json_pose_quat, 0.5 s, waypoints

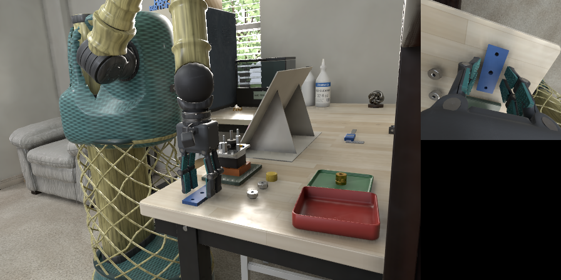R 550 -434 787, 0 0 -100, -100 5 0, 52. Camera 901 -1020 1054, -47 85 -23, 88 47 -6
{"arm": {"position": [0.550, -0.434, 0.787], "rotation": [0.001, -0.690, 0.724, -0.001], "gripper": 0.052}}

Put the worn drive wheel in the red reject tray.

{"arm": {"position": [0.550, -0.415, 0.895], "rotation": [0.001, -0.690, 0.723, -0.002]}}
